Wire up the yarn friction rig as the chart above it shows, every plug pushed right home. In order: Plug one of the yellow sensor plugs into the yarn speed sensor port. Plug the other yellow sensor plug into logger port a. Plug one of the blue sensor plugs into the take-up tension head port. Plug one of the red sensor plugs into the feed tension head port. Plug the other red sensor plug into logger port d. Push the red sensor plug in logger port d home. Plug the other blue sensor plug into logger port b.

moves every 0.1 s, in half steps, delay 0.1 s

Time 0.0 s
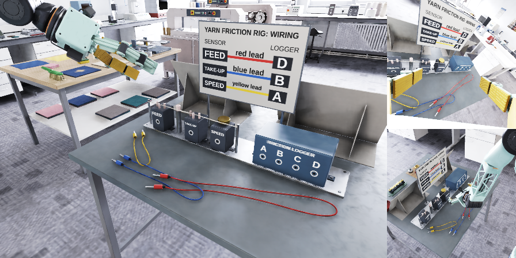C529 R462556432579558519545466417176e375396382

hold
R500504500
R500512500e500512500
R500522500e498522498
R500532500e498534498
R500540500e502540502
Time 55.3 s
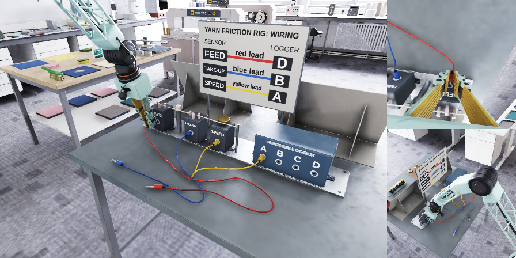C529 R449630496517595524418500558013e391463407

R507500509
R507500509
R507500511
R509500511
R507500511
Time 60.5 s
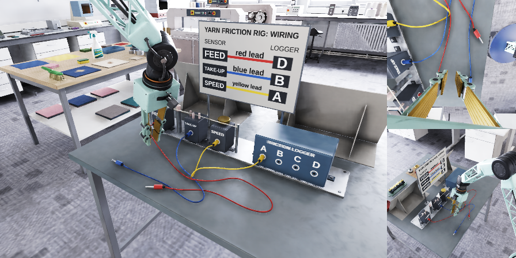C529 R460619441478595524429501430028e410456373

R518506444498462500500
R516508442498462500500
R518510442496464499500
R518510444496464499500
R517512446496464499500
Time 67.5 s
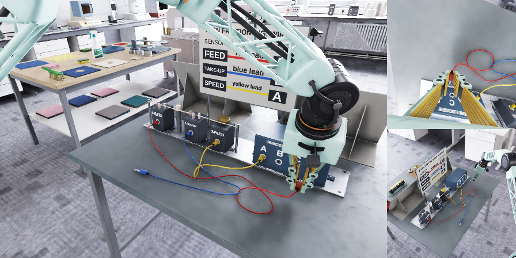C529 R574627385514595528414498550013e461488345

R540516515499518496500
R535512523499512496500
R525508526
R517504522
R510504515
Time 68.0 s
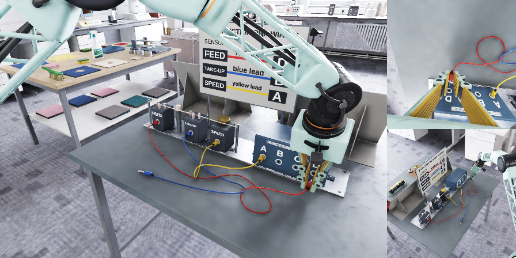C529 R583629390518595525419500559013e465494349

hold
hold
R500498500
hold
hold
hold
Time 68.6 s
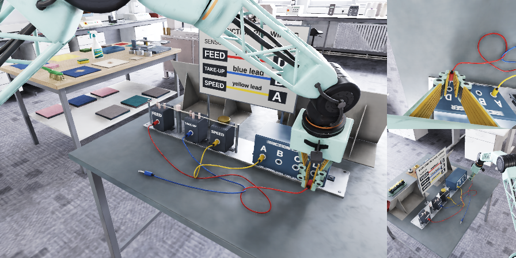C529 R583629391518595525419500558013e465494349

hold
R501500504496498501500
R505500507494494503500
R507500509494496503500
R507500507
R505502507
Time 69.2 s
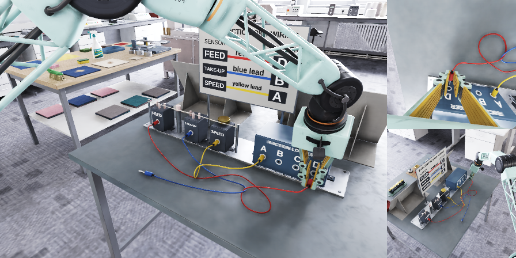C529 R584629393516596522417500556013e467497352

R505502507
R505500509
R507498509
R507500509
R505502509
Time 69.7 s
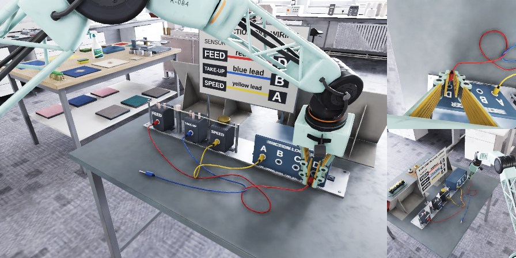C529 R586629395516596522418501557013e468498353

R505500509
R505500507
R503500504
R502500502
hold
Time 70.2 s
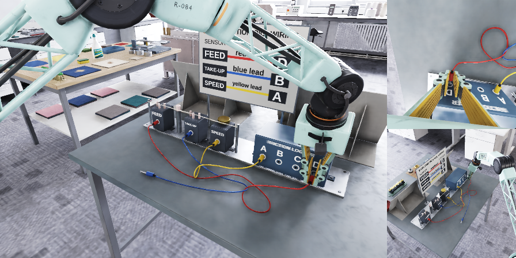C529 R587630397516596522418501557013e468499354

hold
R502500502
R503500504
R505500509
R507500509
R509500511
